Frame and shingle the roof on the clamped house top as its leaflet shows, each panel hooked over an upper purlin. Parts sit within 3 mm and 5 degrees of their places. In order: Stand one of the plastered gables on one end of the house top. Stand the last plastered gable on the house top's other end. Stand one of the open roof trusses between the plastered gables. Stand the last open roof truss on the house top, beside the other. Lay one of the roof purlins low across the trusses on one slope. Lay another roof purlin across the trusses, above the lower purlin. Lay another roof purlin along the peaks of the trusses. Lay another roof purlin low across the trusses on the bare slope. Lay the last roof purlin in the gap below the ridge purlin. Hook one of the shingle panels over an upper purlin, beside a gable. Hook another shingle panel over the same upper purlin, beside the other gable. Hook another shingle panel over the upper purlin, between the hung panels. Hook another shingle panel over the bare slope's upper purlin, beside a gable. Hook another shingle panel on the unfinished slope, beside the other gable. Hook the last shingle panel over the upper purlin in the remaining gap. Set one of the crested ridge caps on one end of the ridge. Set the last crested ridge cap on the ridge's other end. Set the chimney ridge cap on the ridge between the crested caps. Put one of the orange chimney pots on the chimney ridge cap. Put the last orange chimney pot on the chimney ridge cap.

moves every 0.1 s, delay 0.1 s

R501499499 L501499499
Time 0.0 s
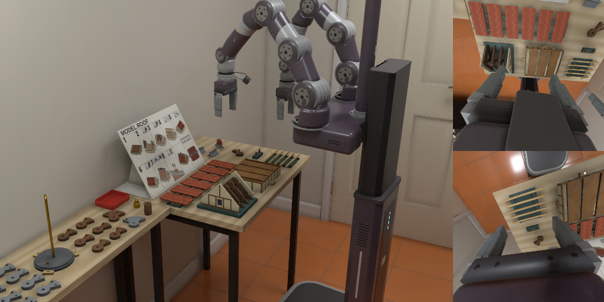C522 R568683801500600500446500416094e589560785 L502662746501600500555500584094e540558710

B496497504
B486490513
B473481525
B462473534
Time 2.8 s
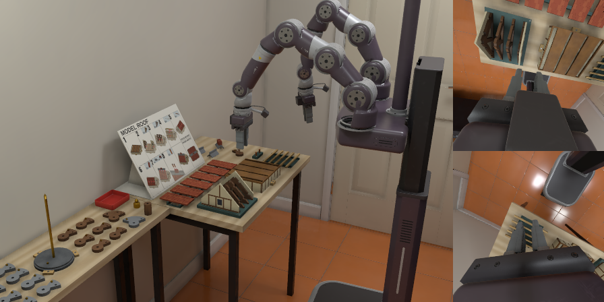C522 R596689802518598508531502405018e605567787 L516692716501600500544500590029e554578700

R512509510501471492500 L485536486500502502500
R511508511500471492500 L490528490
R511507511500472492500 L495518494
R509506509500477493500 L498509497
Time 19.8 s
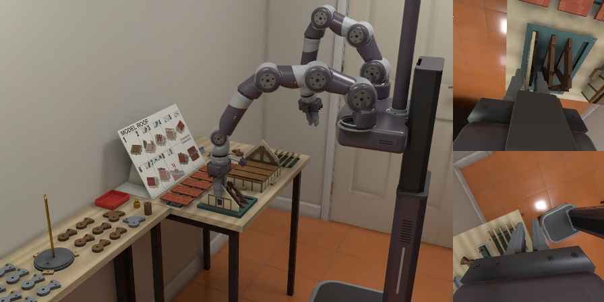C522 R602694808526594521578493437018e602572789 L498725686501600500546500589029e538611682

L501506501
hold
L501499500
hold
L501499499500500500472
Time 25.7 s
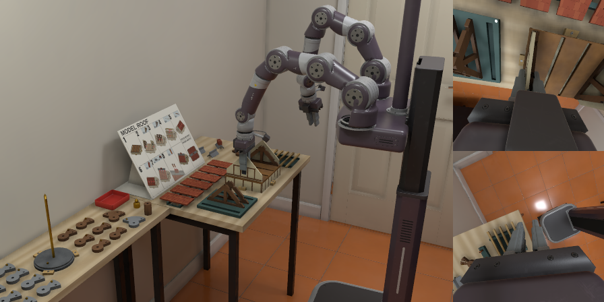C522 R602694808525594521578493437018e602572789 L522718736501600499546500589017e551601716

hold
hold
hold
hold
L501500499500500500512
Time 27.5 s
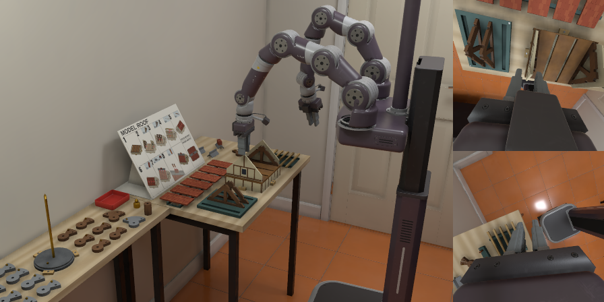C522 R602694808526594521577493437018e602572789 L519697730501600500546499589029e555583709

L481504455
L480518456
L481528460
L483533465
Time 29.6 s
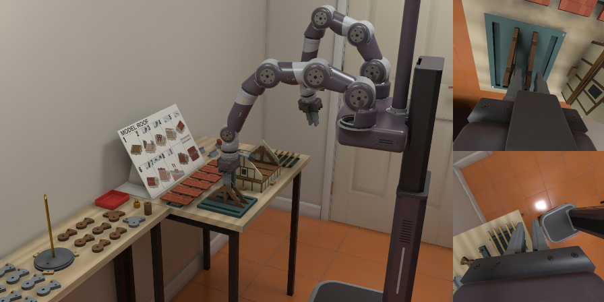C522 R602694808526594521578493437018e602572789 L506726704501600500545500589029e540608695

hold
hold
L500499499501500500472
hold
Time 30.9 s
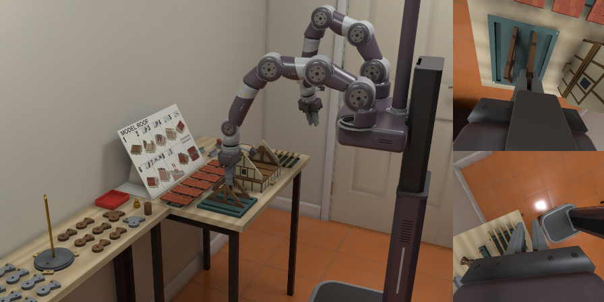C522 R602694808526594521577493437018e602572789 L508715706500600501545499589012e544596696

L514451526
L515452528
L516454530500500498500
L518458533
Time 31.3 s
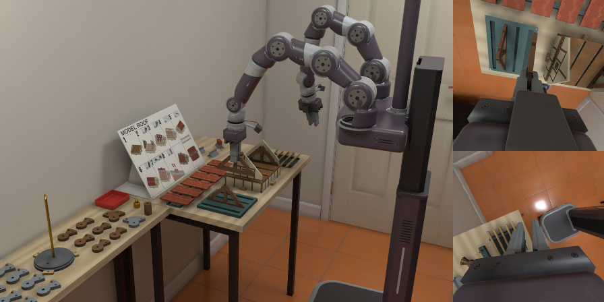C522 R602694808526594521577493437018e602572789 L513695717500600500545500589012e553580701

L520462537
L521473541
L523487545
L522505545
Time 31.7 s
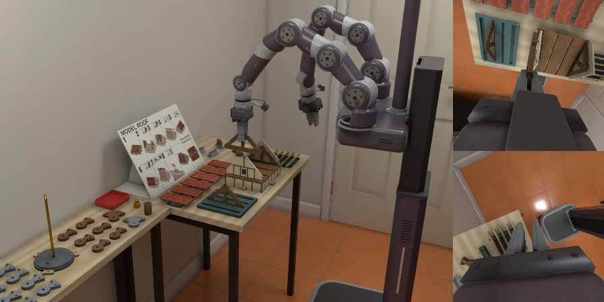C522 R602694808526594521578493437018e602572789 L521682733501600500545500589012e562574709

L521521543
L519533539501501500500
L518540535
L516543531
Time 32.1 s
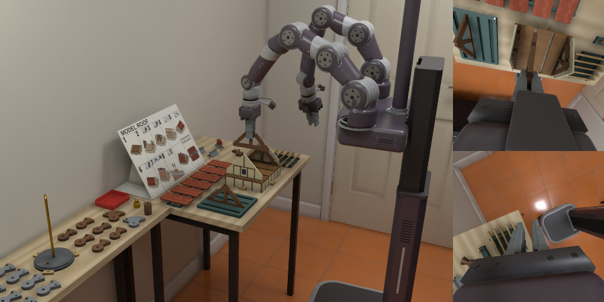C522 R602694808526594521578493437018e602572789 L529692750502600499546500589012e563584721

L514543526501500501500
L511537521
L508528514
L504517508
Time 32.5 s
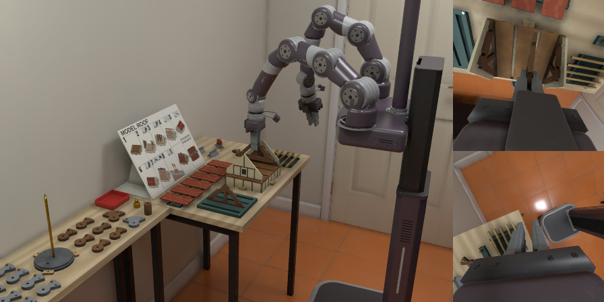C522 R602694808525594521578493437018e602572789 L534709760501600499546500589012e564597729

hold
hold
L501499499
hold
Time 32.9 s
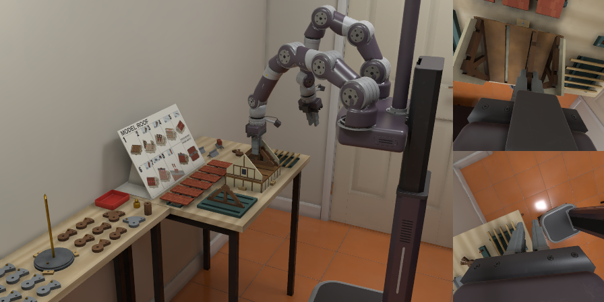C522 R602694808526594521578493437018e602572789 L535712762501600500546500589012e564599730

L501500499499500502500
L501501500496500506500
L502502501495499509500
L502503501495499509500
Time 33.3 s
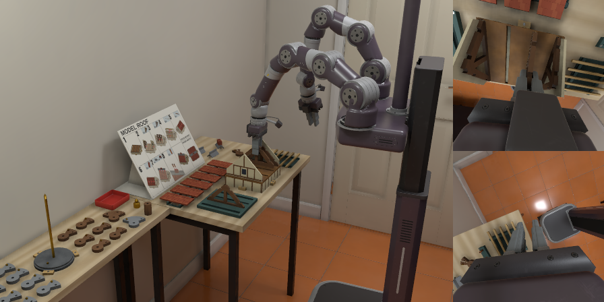C522 R602694808526594521577493437018e602572789 L535713762494600496545507589012e566599732

L502503500496500506500
L501504499
L501504499
hold
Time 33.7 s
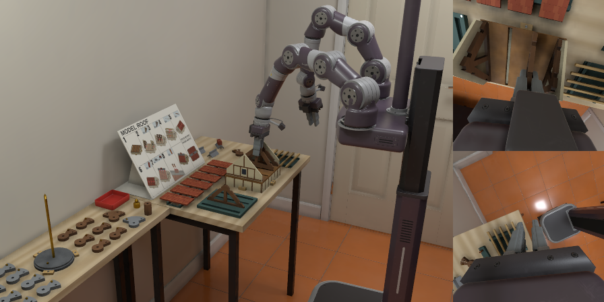C522 R602694808526594521578493437018e602572789 L535714762489599492545512589012e568601734

L501501500
L502500501
L502500501502500500500
hold
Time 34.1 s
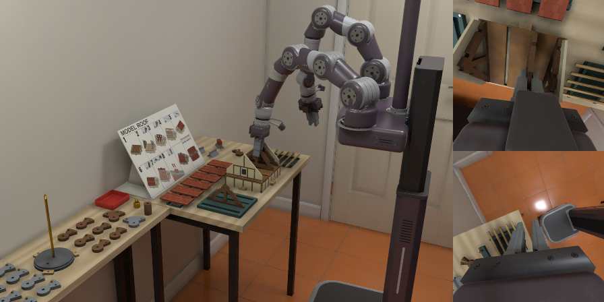C522 R602694808526594521578493437018e602572789 L536715763489599492545512588012e568602734

L501500499504499498500
L501501498505500497500
L502502496505500496500
L502501495504500496500
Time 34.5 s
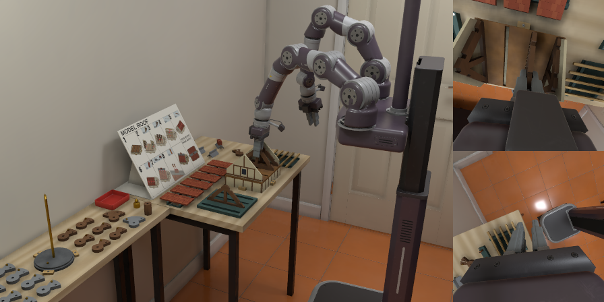C522 R602694808526594521578493437018e602572789 L536716762493600498545506589012e567601733

L500501495503500496500
L499503496502500495500
L499504497501500495500
L500504498499500496500
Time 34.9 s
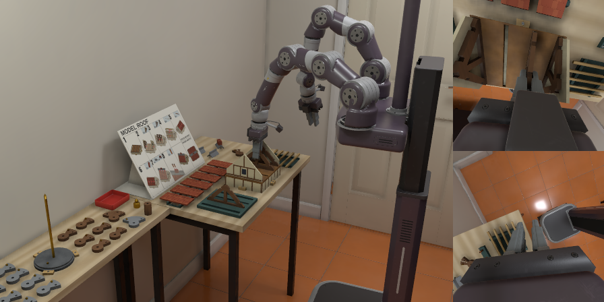C522 R602694808526594521578493437018e602572789 L535717761499600501545500589012e564602731

L500503499
L500502499499500499500
L500501499
hold
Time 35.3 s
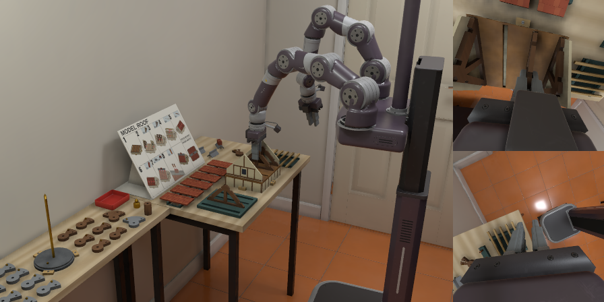C522 R602694808526594521578493437018e602572789 L535718761501600499545500589012e563604731

hold
L501500499500500501517
hold
hold
L500499499
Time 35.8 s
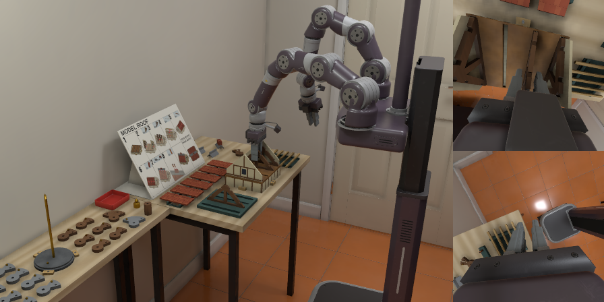C522 R602694808526594521578493437018e602572789 L535718761501600499545500589029e563604731

L500497499
L500494499
L500487499
L500476498
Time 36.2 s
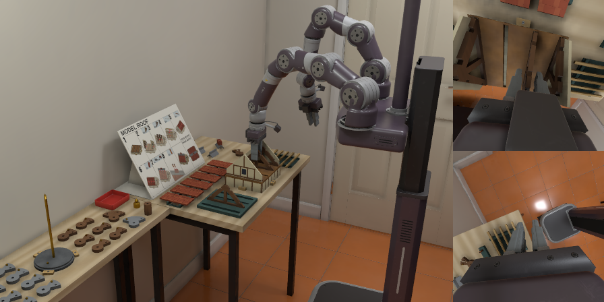C522 R602694808526594521578493437018e602572789 L535716761501600499545500589029e563602731

L497467495501500500500
L489461489
L480463479501500501500
L472469468
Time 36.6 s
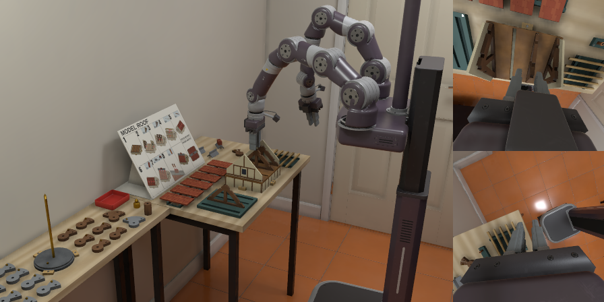C522 R602694809526594521577493437018e602572789 L530701757500600501546499589029e563590725

L467479460
L466487455500499500500
L468495451500499501500
L471502448
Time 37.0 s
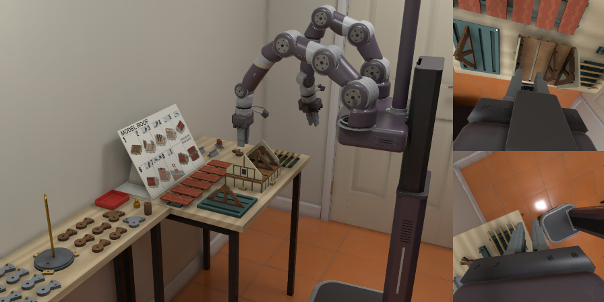C522 R602694808526594521577493437018e602572789 L517695740499600502545498589029e556585713

L475507447
L479512446499500500500
L483516445
L486520445499500499500
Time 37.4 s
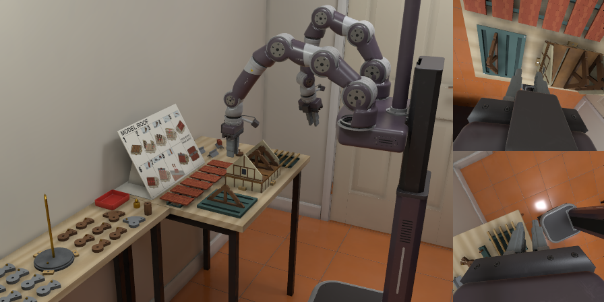C522 R602694808525594521578493437018e602572789 L507700718500600502545498589029e549588701

L489523448498500499500
L490526453
L493525461499500500500
L496520471
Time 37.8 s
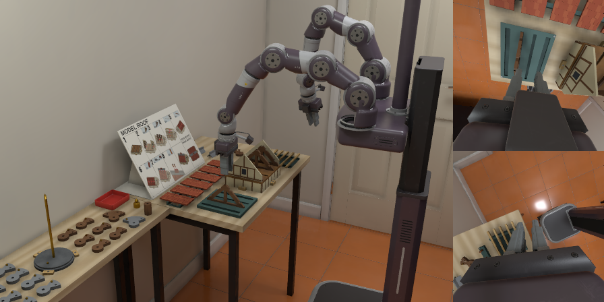C522 R602694808526594521578493437018e602572789 L503710699501600501545498589029e543596690

L498514483499500500500
L500506493
L501501498
hold
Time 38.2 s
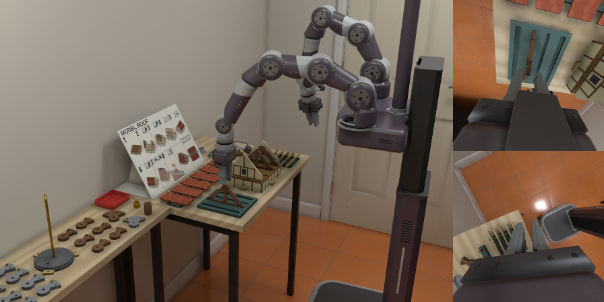C522 R602694808526594521578493437018e602572789 L502714695502600501545499589029e541599688

hold
L501504500
L501509500
L501514500
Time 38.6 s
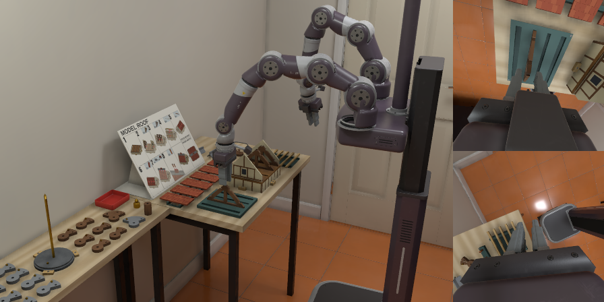C522 R602694808526594521578493437018e602572789 L502716695501600500545499589029e541600688

L501517500500501500500
L501519501
L500518501
L501515500
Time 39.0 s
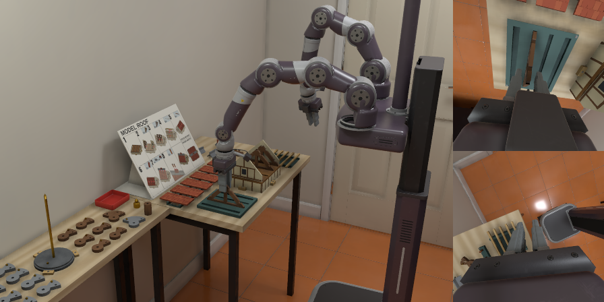C522 R602694808526594521578493437018e602572789 L502723695502600500546499589029e539608688

L501510500499500501500
L501505500
hold
hold
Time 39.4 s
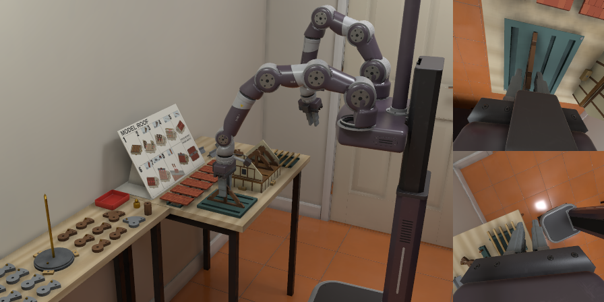C522 R602694808526594521578493437018e602572789 L502727695501600499546500589029e539610689

hold
L501499499500500500472
hold
hold
hold
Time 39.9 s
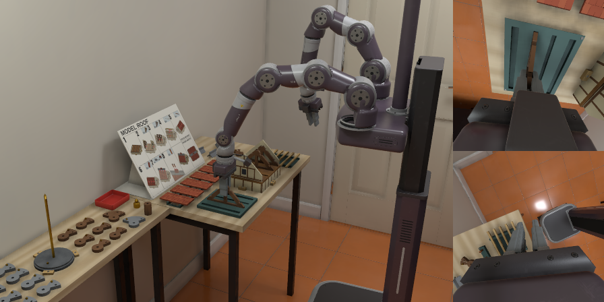C522 R602694808526594521578493437018e602572789 L502727695501600499546500589012e539610689

L501497500
L501495500
L502488502
L503477505
L507466512
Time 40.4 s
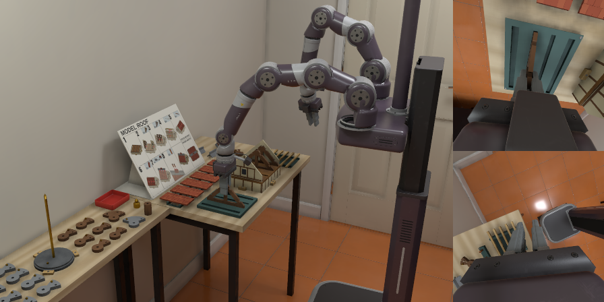C522 R602694808526594521578493437018e602572789 L502723695501600499546500589012e540606689

L511458520500500499500
L515455527
L517455532500500498500
L518458534
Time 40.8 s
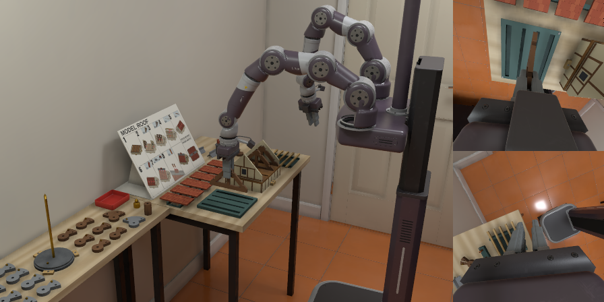C522 R602694808526594521577493437018e602572789 L507706704501600499546500589012e547590695

L519459535500500498500
L520461537500500498500
L520463538500500498500
L521468541500500498500
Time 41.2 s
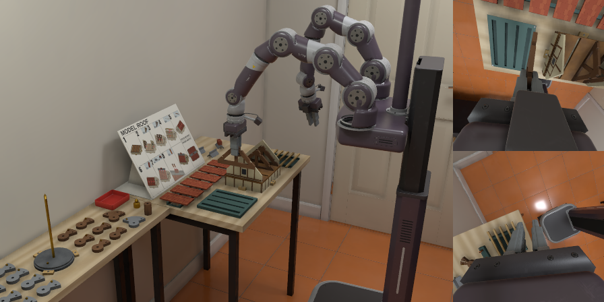C522 R602694808526594521577493437018e602572789 L514690719503600498546500589012e556578702

L522475544501500498500
L523489545
Re501500500 L522506544e507506527
L519525537501500500500
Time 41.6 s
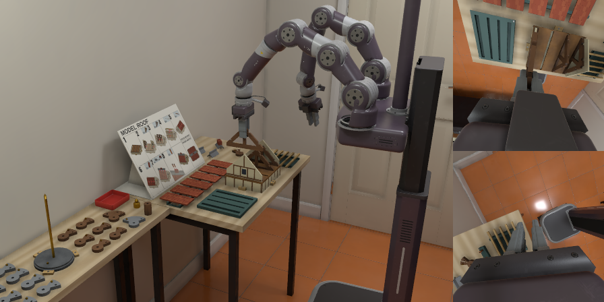C522 R602694808526594521578493437018e602572789 L523683737504600498546500589012e562576712

L514540528502500501500
L510549518502500502500
L505551510501500503500
L503545504
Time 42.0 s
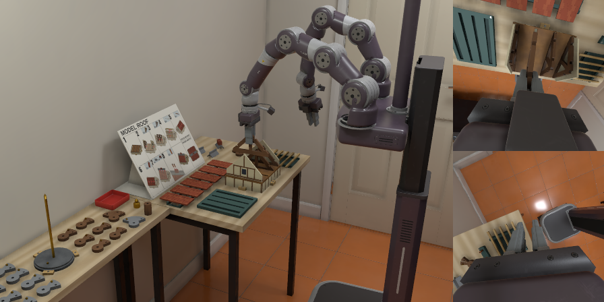C522 R602694808526594521578493437018e602572789 L528699748503600499546500589012e560589721

L501533501501500502500
L501520500
L501509499
hold
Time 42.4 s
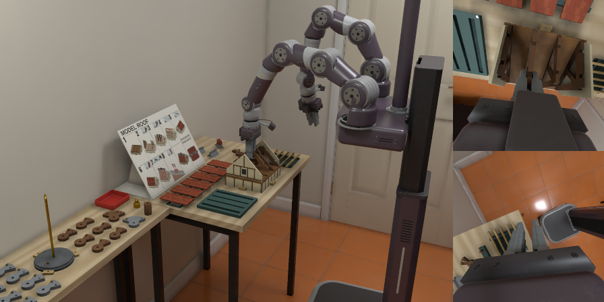C522 R602694808526594521578493437018e602572789 L528712748501600499546500589012e558597723

hold
hold
L501500499498499503500
L502501500496499507500
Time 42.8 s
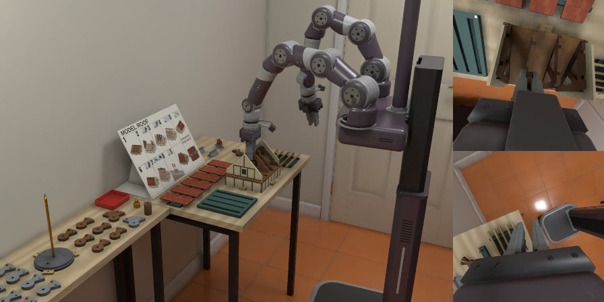C522 R602694808526594521578493437018e602572789 L528712748500600498545502589012e559597723

L503502502494499509500
L503502502495500508500
L501503501
L501504500
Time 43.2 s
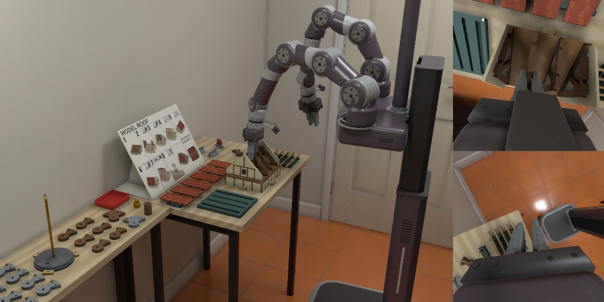C522 R602694808525594521578493437018e602572789 L529713749490599492545512589012e562597727

L500503499
L501502499
L501500500
L502500501
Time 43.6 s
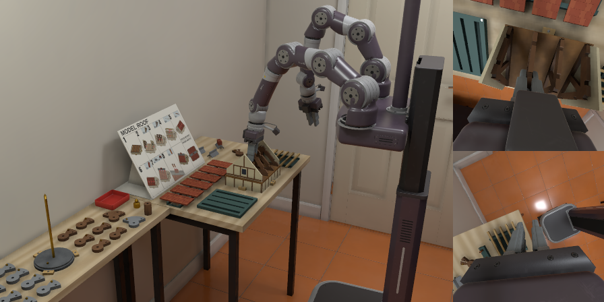C522 R602694808526594521578493437018e602572789 L529714749490599492545512589012e562598727

L502500501
L502500500502500499500
L502500499504500498500
L501501497505499497500
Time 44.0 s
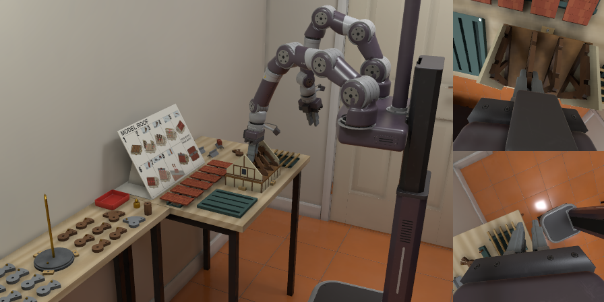C522 R602694808526594521578493437018e602572789 L529715750491599494545509589012e562598727

L501502495505499496500
L501502495504500496500
L500502496503500496500
L500503497502500495500
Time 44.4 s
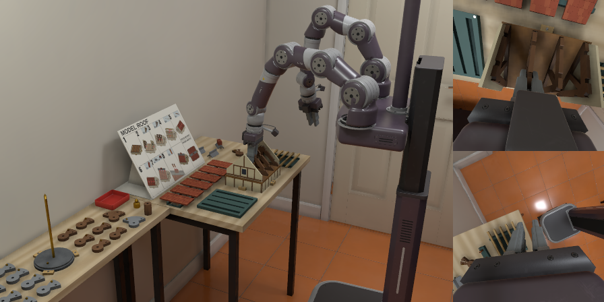C522 R602694808526594521577493437018e602572789 L529716748496600500545502589012e559598724

L500504498500500495500
L500504498499500497500
L500503499499500498500
L500502499
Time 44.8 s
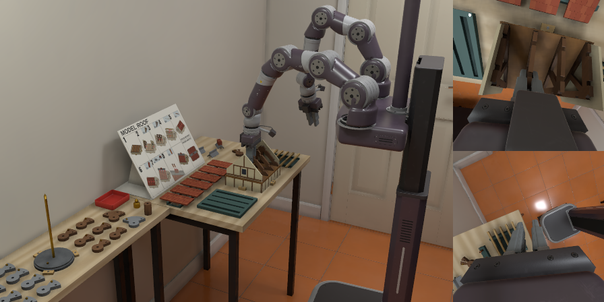C522 R602694808526594521578493437018e602572789 L528717748501600500545500589012e557601724

hold
hold
R494508497500498500500 L501500499500500501517
R486518494500496501500
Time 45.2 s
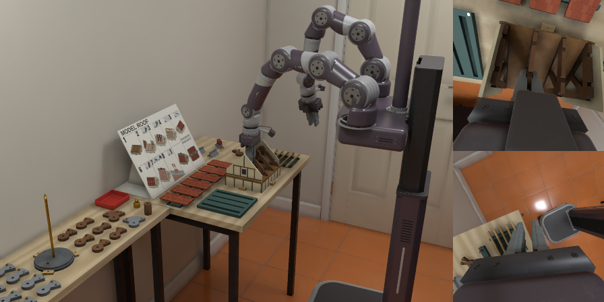C522 R601696808525594521578493438018e601573789 L529718748502600500545500589028e557602724

R478528492501494502500 L500497499
R472535490501493503500 L500492499
R471539489501492503500 L500482499
R472539489501492503500 L501471498
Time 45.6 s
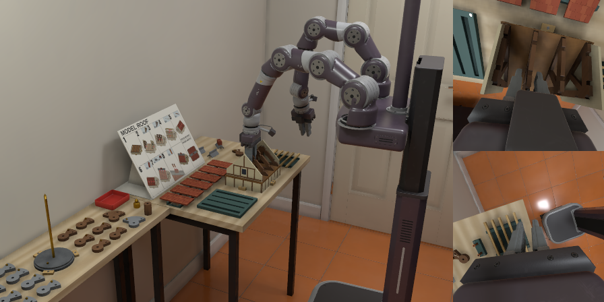C522 R591710805521595524584495446018e592587786 L528715748501600500545500589029e558599723

R474538490501492504500 L502461495500499500500
R477536491501493504500 L502455489499497500500
R483528493501495503500 L503452480499495500500
R490519496501497502500 L504453471499492500500
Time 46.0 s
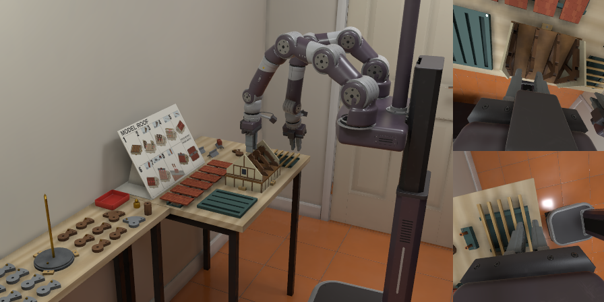C522 R581725801516595527589499454018e586602782 L529697744500600500542500591029e561583718

R495509498 L505460461499489499500
R499503499 L506468453499487499500
L507477448499486498500
L507484445499485498500
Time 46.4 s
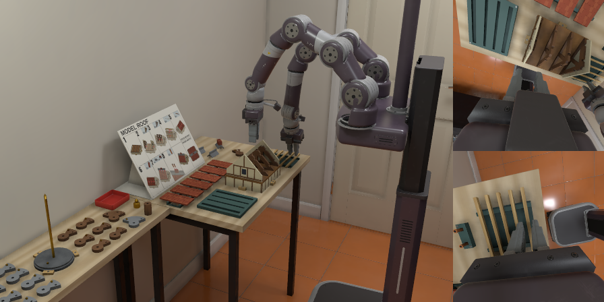C522 R580728801514595528589500455018e585605781 L531684726501600499526500597029e565569705

L507489443499484499500
L508492443499484499500
L508493443499484499500
L508494442499484499500
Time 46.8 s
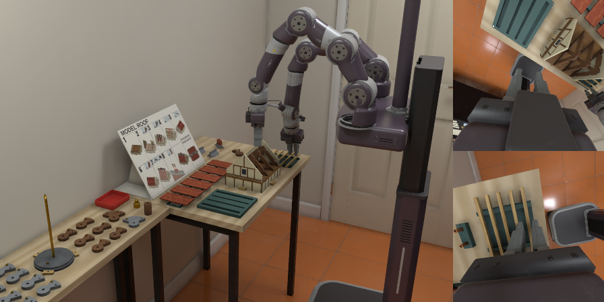C522 R580728801514595528589500455018e586605781 L533680703503600500503500600029e567562691

L508496442499483499500
L508496442499483499500
L509496442499484499500
L508497444499484499500
